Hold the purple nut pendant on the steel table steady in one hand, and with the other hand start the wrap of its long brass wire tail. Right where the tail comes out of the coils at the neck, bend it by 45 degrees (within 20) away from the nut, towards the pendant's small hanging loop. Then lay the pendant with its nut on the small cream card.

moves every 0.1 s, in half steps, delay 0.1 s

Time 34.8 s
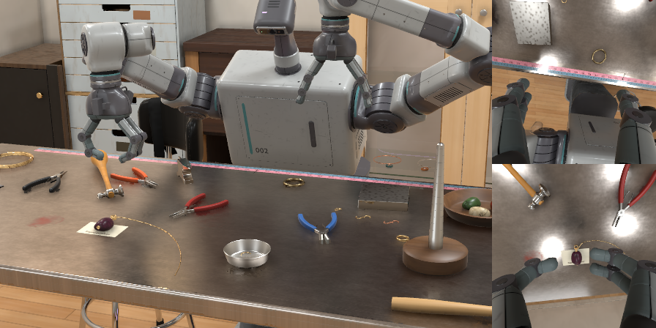C518 R432621638503600493593495463043t500469629i512529631m488529630e417582737 L546603686500600500403500524126t500575646i512426647m488426647e633582690

R501496504
hold
R502496502
hold
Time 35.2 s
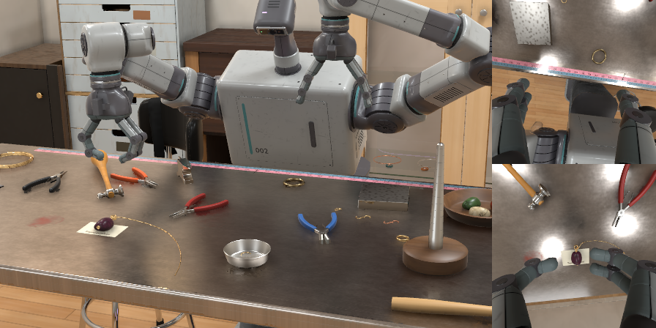C518 R432621638503600493593495463043t500469629i512529631m488529630e417582737 L546603686500600500403500524126t500575646i512426647m488426647e633582690

hold
hold
hold
hold
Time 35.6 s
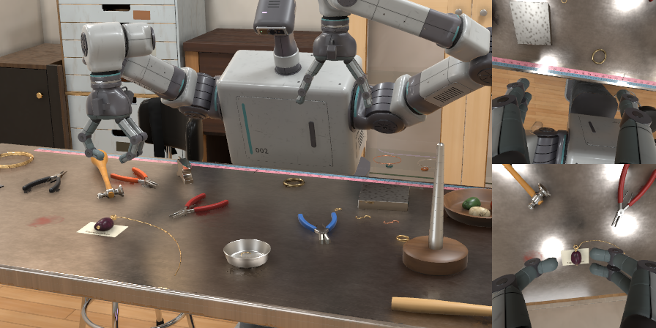C518 R432621638503600493593495463043t500469629i512529631m488529630e417582736 L546603686500600500403500524126t500575646i512426647m488426647e633582690

hold
hold
hold
hold
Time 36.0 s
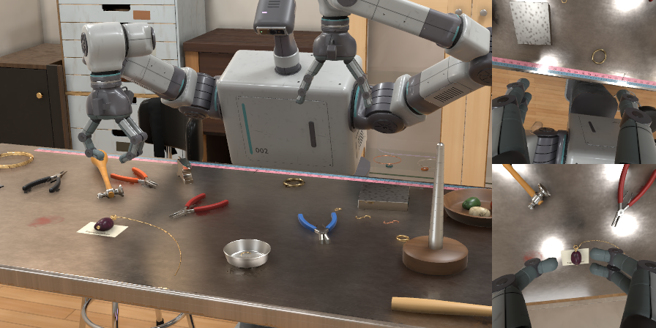C518 R432621638503600493593495463043t500469629i512529631m488529630e417582736 L546603686500600500403500524126t500575646i512426647m488426647e633582690

done
